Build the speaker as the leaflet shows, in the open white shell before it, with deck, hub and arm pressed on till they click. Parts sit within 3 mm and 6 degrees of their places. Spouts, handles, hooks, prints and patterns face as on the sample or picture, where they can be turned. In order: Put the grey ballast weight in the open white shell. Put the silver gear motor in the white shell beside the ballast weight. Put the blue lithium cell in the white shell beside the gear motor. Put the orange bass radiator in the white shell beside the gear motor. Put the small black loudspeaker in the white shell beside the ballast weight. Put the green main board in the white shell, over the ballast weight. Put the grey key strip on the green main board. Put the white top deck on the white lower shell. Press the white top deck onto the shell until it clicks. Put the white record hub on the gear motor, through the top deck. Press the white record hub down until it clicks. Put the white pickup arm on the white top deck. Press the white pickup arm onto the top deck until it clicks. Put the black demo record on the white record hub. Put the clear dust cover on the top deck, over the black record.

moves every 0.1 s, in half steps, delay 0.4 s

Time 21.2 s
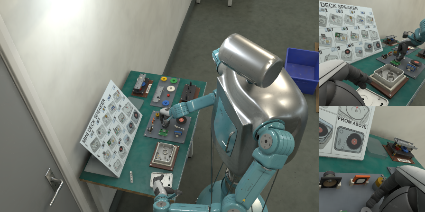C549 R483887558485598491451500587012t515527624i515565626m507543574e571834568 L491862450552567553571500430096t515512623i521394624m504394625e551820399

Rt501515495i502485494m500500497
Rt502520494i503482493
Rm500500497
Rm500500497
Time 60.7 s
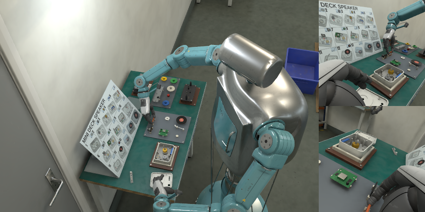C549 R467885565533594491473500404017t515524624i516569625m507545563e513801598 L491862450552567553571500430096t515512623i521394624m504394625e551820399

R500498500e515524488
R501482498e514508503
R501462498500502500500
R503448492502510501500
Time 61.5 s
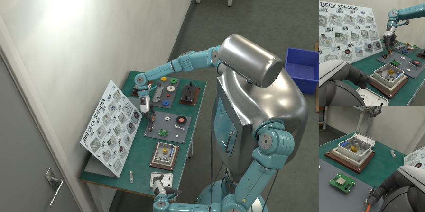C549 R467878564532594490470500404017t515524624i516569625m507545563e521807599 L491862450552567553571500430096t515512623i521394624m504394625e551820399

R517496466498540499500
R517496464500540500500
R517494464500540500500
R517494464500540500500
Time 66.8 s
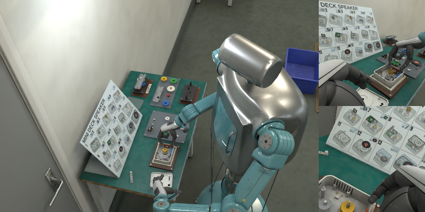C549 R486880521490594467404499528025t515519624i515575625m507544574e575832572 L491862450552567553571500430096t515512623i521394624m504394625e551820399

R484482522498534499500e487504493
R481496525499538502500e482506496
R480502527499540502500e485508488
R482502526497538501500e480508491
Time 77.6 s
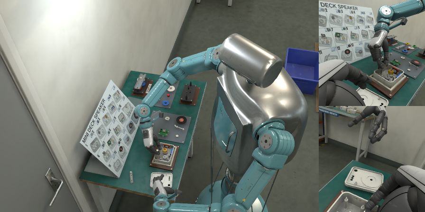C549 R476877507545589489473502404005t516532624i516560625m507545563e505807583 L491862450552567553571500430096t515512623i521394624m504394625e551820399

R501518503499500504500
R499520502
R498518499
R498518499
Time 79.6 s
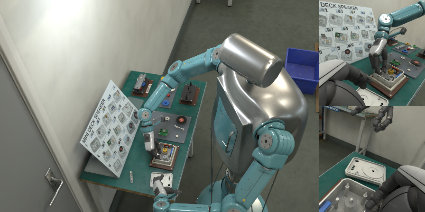C549 R476885507540591489474499403009t515530624i515563626m507545563e506811580 L491862450552567553571500430096t515512623i521394624m504394625e551820399

Rm499498507
Rm499499505
hold
Rm500500502
Rm500500502
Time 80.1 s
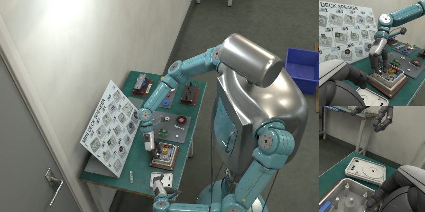C549 R476885507540591489474499403014t515527624i515567626m507546566e506811580 L491862450552567553571500430096t515512623i521394624m504394625e551820399

Rm500500502
R500498500m500500502
R500482500m500500502
R500464500
R500458500
R500462500
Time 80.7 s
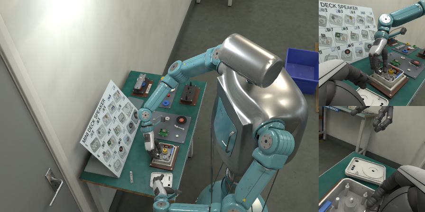C549 R476885507540591489474499403013t515527624i516567625m506544572e506811580 L491862450552567553571500430096t515512623i521394624m504394625e551820399

R500476500
hold
hold
hold
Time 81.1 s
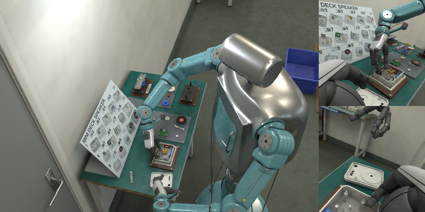C549 R476878507540591489474499403013t515527624i516567625m506544574e506807584 L491862450552567553571500430096t515512623i521394624m504394625e551820399

Rt500499500i499502501
Rt500491502i499511503
Rt500477502i499525502
Rt500467499i500532498
Rt500470497i501527496
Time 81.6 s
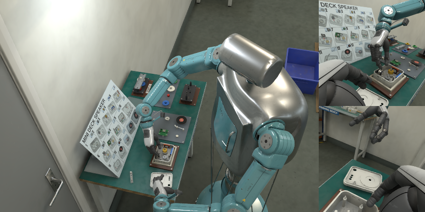C549 R476876507540591489474499403013t515527624i516567625m506544574e505807584 L491862450552567553571500430096t515512623i521394624m504394625e551820399

hold
Rt500491498
hold
hold
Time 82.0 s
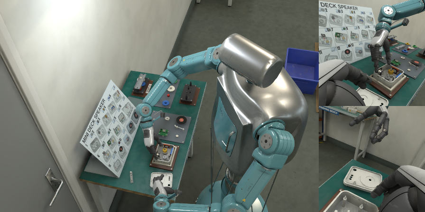C549 R476876507540591489474499403052t515502626i515595627m506544574e505807584 L491862450552567553571500430096t515512623i521394624m504394625e551820399

R502500513501500504500t500505501i499495501
R504500529503500510500t500510501i499489501
R509500552503500516500t500512501i500489501
R515500571505500521500t500511499i500488496e528468565
R518500587506500525500t500511494i500487489e537458575
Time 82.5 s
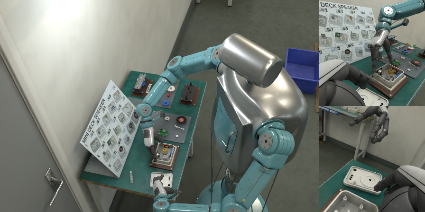C549 R476876507540591489474499403071t515488623i515605624m506544574e506807585 L491862450552567553571500430096t515512623i521394624m504394625e551820399

R520502594505500527500t500512487i501486483e545454576
R518502598506502530500t501512484i502489486
R518504598507502528500t501509487i502490492
R516512586506500525500t501511493i501490498
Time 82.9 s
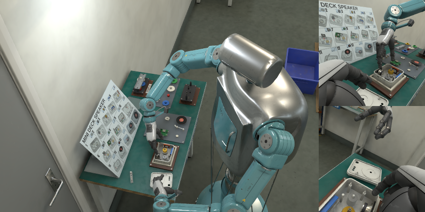C549 R478877519528596492474499403049t515502624i515589623m506544574e512800598 L491862450552567553571500430096t515512623i521394624m504394625e551820399

R512522568503500520500t501510497i500495500
R507530539502500511500t500505499i500495500
R503532516i500497500
R501522503
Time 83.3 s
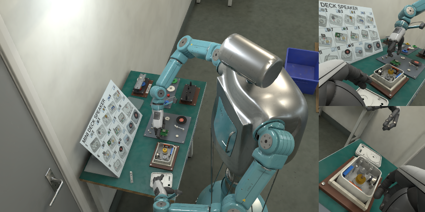C549 R480877538509599495473498404029t516515609i517575608m506544574e520792609 L491862450552567553571500430096t515512623i521394624m504394625e551820399

Rt500501500
Rt501504500i500499500
Rt501500500
R500502500t501505499i501494498m500500499
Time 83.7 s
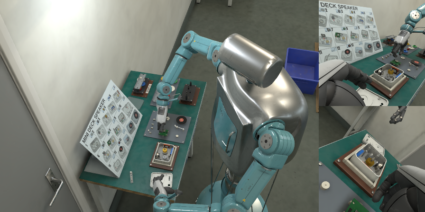C549 R482883547499600497474497404017t516523606i517568608m506544574e524791612 L491862450552567553571500430096t515512623i521394624m504394625e551820399

R500510500t500501500i500499500m500499500
R500520500t500508498i501493497m500500498
R500524500t500500501i500503501m500500501
R500526500
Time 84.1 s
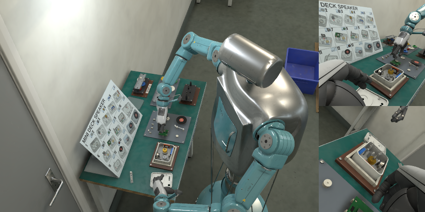C549 R482884547500600497474497404015t517525606i517567608m506544574e524791612 L491862450552567553571500430096t515512623i521394624m504394625e551820399

R500522500t500497501
R498516499
hold
hold
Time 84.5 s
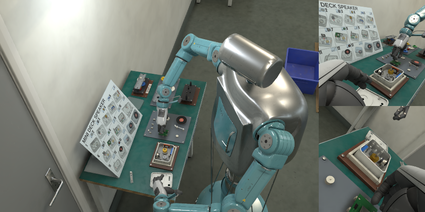C549 R482887547500600497474497404008t517530605i518562606m506543573e524794611 L491862450552567553571500430096t515512623i521394624m504394625e551820399

hold
Rt500505500i500495500
hold
Ri500495500
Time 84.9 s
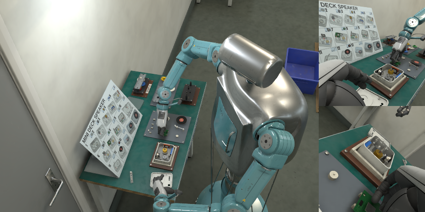C549 R482891547500600497474497404013t517527606i518567608m506544574e524796609 L491862450552567553571500430096t515512623i521394624m504394625e551820399

Ri500495500
Rt500501500i500495500
Rt501501500i501495500
Rt500498500i500499500
Rt500501498i500498498m500500499
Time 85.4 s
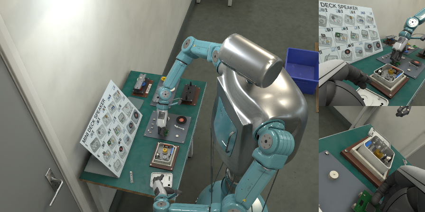C549 R482891547500600497474497404006t517532606i518562608m506544574e524796609 L491862450552567553571500430096t515512623i521394624m504394625e551820399

Rt500502498i500498498m500500497
Rt501504498i501496498
Rm500500497
Rt500503499m500500497
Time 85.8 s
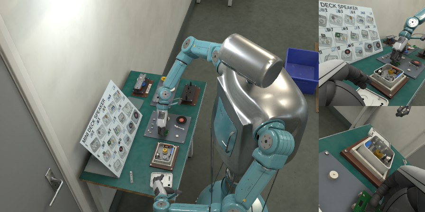C549 R482891547500600497474497404005t517531606i518559608m506544574e525796609 L491862450552567553571500430096t515512623i521394624m504394625e551820399

Rm500500497
Rm500500497
hold
R500492500m500500497
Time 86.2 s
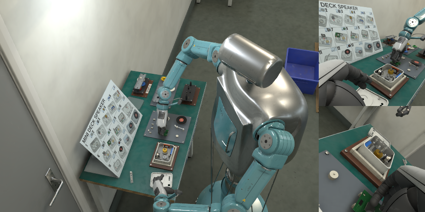C549 R482891547500600497474497404003t518533606i519559608m506544570e525796609 L491862450552567553571500430096t515512623i521394624m504394625e551820399

R501476498
R500462481
R501456449m500501498
R502460422
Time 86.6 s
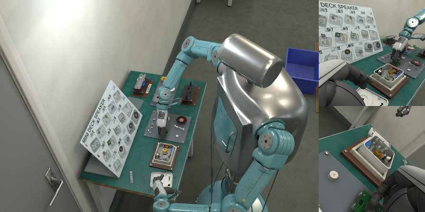C549 R482890547500600497474497404003t518533606i519559608m506544568e525796609 L491862450552567553571500430096t515512623i521394624m504394625e551820399

R504470406500498500500
R504478399
R503478395
R501478394
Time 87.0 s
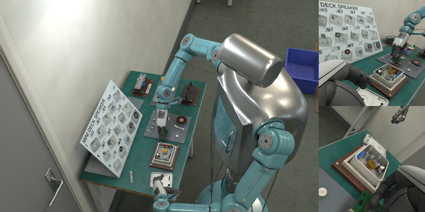C549 R482883540499600497474497404003t518533606i519559608m506544565e523793611 L491862450552567553571500430096t515512623i521394624m504394625e551820399

R503480397500498500500
R502494416
R502520448
R502532477
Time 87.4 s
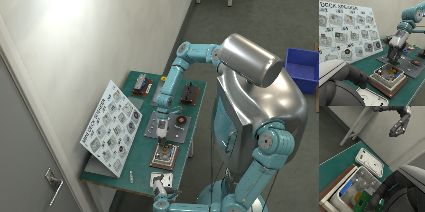C549 R483878519500600497475497403003t518533606i519559608m506545564e518800603 L491862450552567553571500430096t515512623i521394624m504394625e551820399

R502526494
R500514500
R500506500
hold
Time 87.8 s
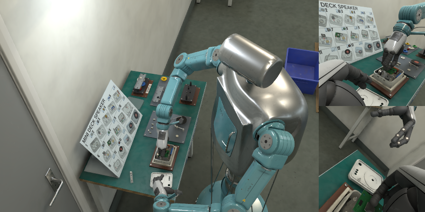C549 R483879504500600498476498403003t518533606i519559608m506545564e514809592 L491862450552567553571500430096t515512623i521394624m504394625e551820399

hold
R500506500499500497500
R500514500499502496500
R499516497
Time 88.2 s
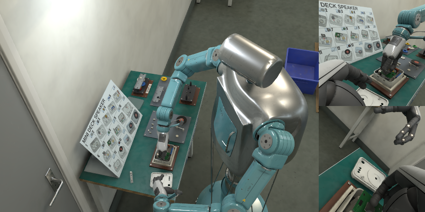C549 R483881503500600497476497403003t518533606i519559608m506545564e514811591 L491862450552567553571500430096t515512623i521394624m504394625e551820399

R500514500
R500508500
R500504500
hold
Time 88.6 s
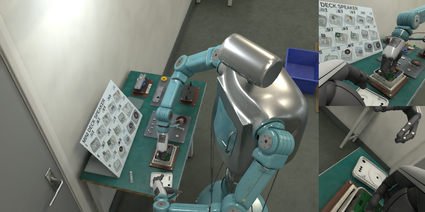C549 R483883503501600497475498403003t518533606i519559608m506545564e514811590 L491862450552567553571500430096t515512623i521394624m504394625e551820399

hold
hold
hold
hold
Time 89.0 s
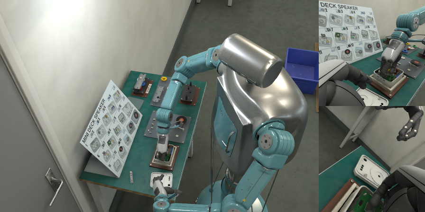C549 R483885503501600497475498403003t518533606i519559608m506545564e515812589 L491862450552567553571500430096t515512623i521394624m504394625e551820399

hold
hold
hold
hold
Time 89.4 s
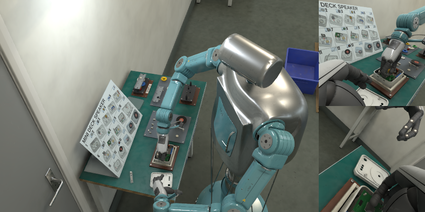C549 R483885503501600497475498403003t518533606i519559608m506545564e515812589 L491862450552567553571500430096t515512623i521394624m504394625e551820399

hold
Rt499501499i500497498
Rt500501500i500499500
Rt500499500i500501500
Rt500498500
Rt500497500i500502500
Rt500497500i500503500
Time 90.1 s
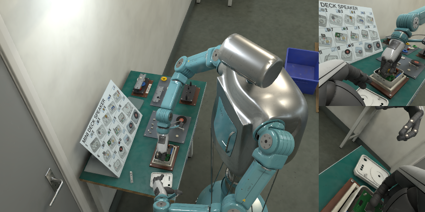C549 R483885503501600497475498403004t518533606i518559608m506545564e515812589 L491862450552567553571500430096t515512623i521394624m504394625e551820399

Rt500497500i500503500
hold
hold
hold
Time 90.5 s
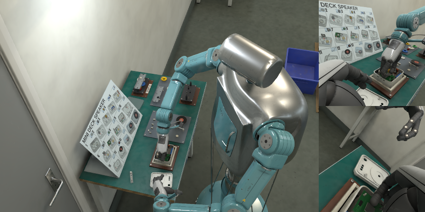C549 R483885503501600497475498403007t518530606i518561608m506545564e515812589 L491862450552567553571500430096t515512623i521394624m504394625e551820399

hold
hold
hold
hold
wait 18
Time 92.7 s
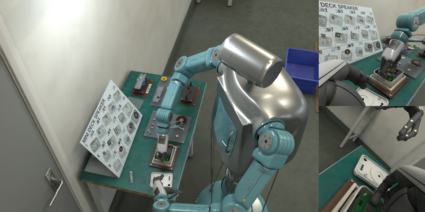C549 R483885503501600497475498403010t518528606i518563608m506545564e515812589 L491862450552567553571500430096t515512623i521394624m504394625e551820399

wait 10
R500484500
R500468500
R500462500i500501500m500500501
R500466500t500501500m500499505
R500478500m500499507
Ri499501499m500499507
Rm500500505
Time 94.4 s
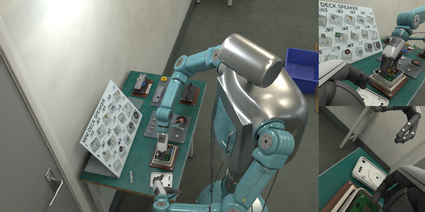C549 R483881503501600497475498403010t518528606i518563608m506545564e514811590 L491862450552567553571500430096t515512623i521394624m504394625e551820399

Rm500500503
Ri500500501
Rt500497504i499504506
Rt500487514i497516515
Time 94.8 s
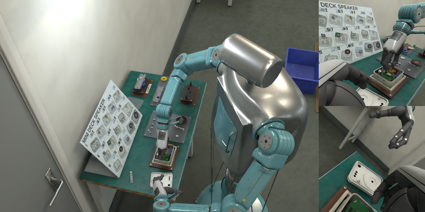C549 R483877503501600497475498403009t518529606i518564608m506543572e514809592 L491862450552567553571500430096t515512623i521394624m504394625e551820399

Rt500473518i497531516m500500501
Rt499465513i499535509
Rt499471504
Rt497483499
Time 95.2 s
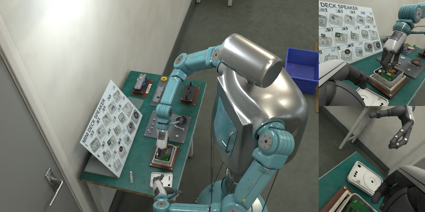C549 R483877503501600497475498403012t518528608i517567611m506543574e514809592 L491862450552567553571500430096t515512623i521394624m504394625e551820399

hold
Ri500501500
R498498499t499506501i500498501
R493488495501498503500t500513501i500492501
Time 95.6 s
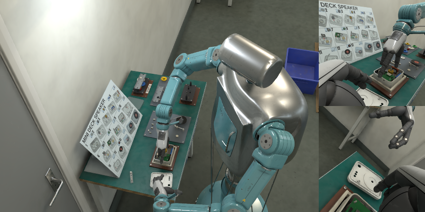C549 R483877503501600497475498403067t517492624i515604624m506543574e514809592 L491862450552567553571500430096t515512623i521394624m504394625e551820399

R482480490502496507500t500516501i500488501
R461484478503490516500t500513500i500488500e472494477
R440494466505484523500t500505500i500489500e463498459
R427500455507478528500t500503500i500494500
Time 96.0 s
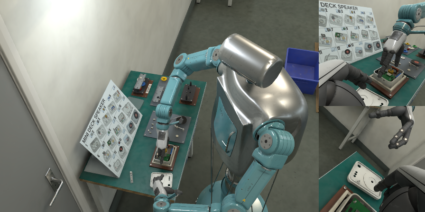C549 R483876503501600497475498403064t515494624i515602625m506543574e513809592 L491862450552567553571500430096t515512623i521394624m504394625e551820399

R423500454506478530500t500505500i500495501
R421500453504478531500t500502500i500498500
R421502455501478532500i500499500
R421502455501478532500
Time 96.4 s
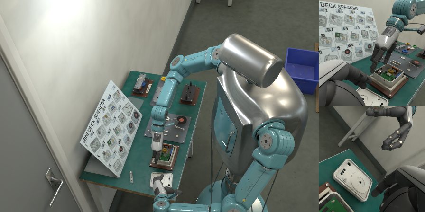C549 R473874498489599499484498401045t515505624i515589625m506543574e509808587 L491862450552567553571500430096t515512623i521394624m504394625e551820399

R424504456501478532500
R435520462499480527500
R451538472499484521500
R471544486
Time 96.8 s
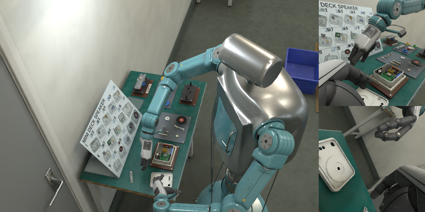C549 R453874486464593498503499400042t515508624i515586625m506543574e500808572 L491862450552567553571500430096t515512623i521394624m504394625e551820399

R489540496
R498524499499500502500
R502510501
R502502501
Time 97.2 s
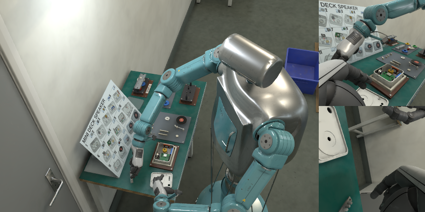C549 R442879480451587493514500401042t515508624i515586625m506543574e497808563 L491862450552567553571500430096t515512623i521394624m504394625e551820399

hold
R500502500
R500510500
R500520500
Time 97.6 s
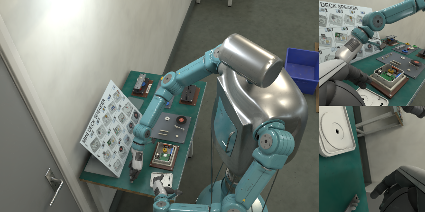C549 R442883480450587493514500401042t515508624i515586625m506543574e498810559 L491862450552567553571500430096t515512623i521394624m504394625e551820399

R500524500
R500524500
R500522500
R500516500
R500508500
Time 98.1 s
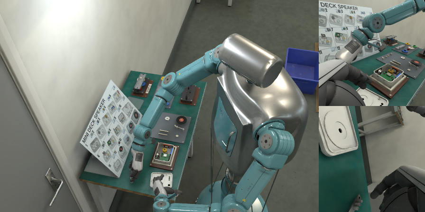C549 R442886480450587493514500401042t515508624i515586625m506543574e498811557 L491862450552567553571500430096t515512623i521394624m504394625e551820399

hold
hold
Rt500502500i500497500
Rt500504500i500495500
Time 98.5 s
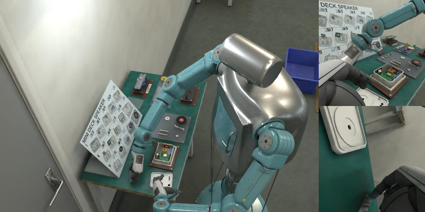C549 R442890480450587493514500401042t515508624i515586625m506543574e499812555 L491862450552567553571500430096t515512623i521394624m504394625e551820399

Ri500495500
Rt500504500i500495500
Rt500504500i500495500
Ri500495500
Rt500499500i500499500
Rt500503500i500496500m500500499
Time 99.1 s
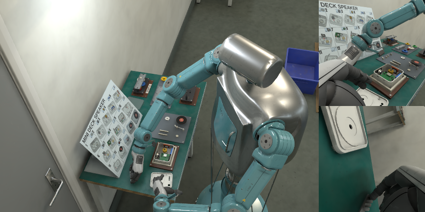C549 R442890480450587493514500401036t515511624i515581625m506543574e499812555 L491862450552567553571500430096t515512623i521394624m504394625e551820399

Rt500506500i500495500m500500497
Rt500507500i500494500
R500502500m500500497
Ri501493499m500500497
Rt500506499m500500497
R500498500m500500497
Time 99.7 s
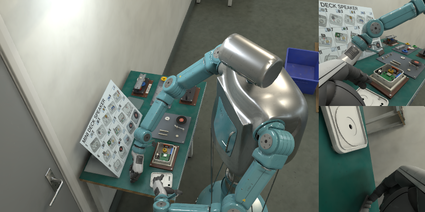C549 R442890480450587493514500401033t515512624i515578626m506543573e499812555 L491862450552567553571500430096t515512623i521394624m504394625e551820399

R502482501500498500500
R503466503500496500500m500500497
R515458512500486500500
R530462517501474498500
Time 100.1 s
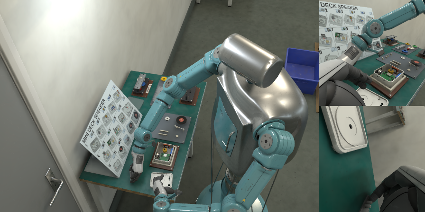C549 R442890480450586493514500401033t515513624i515579626m506543569e499812555 L491862450552567553571500430096t515512623i521394624m504394625e551820399

R539470522501466498500
R542480526500462500500
R542486526500460500500
R542486526501460498500
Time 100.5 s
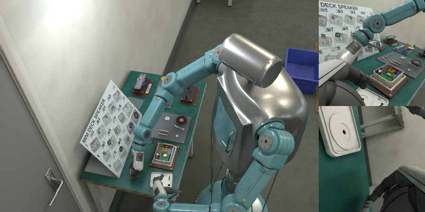C549 R443884481451586490519500402033t515513624i515579626m506544566e498810560 L491862450552567553571500430096t515512623i521394624m504394625e551820399

R542486526501462498500e501490526
R542488526501462498500e500490523
R540488525501462498500e502492520
R541486523501462498500e502494518
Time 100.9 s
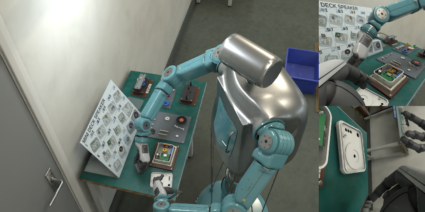C549 R453879486456587476547500412033t515513624i515579626m506543566e499808570 L491862450552567553571500430096t515512623i521394624m504394625e551820399

R540486525501462498500e501492515
R542486526501460498500e500490513
R540486525500462500500e499490510
R541488523500462500500e497490509
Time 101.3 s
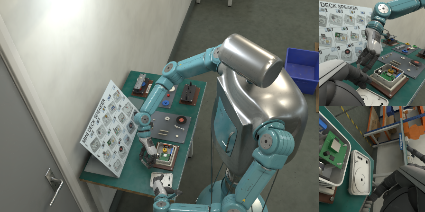C549 R461877490464587467567500426033t515513624i515579626m506543566e499806574 L491862450552567553571500430096t515512623i521394624m504394625e551820399

R540488525501462498500
R539490522503464499500
R530510517503472499500
R518530510500482500500
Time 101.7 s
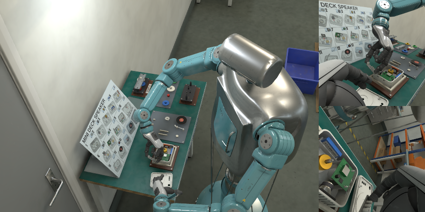C549 R472873496476587457587500451033t515513624i515579626m506543566e499804578 L491862450552567553571500430096t515512623i521394624m504394625e551820399

R509532503
R504522501501498498500
R500510500
hold
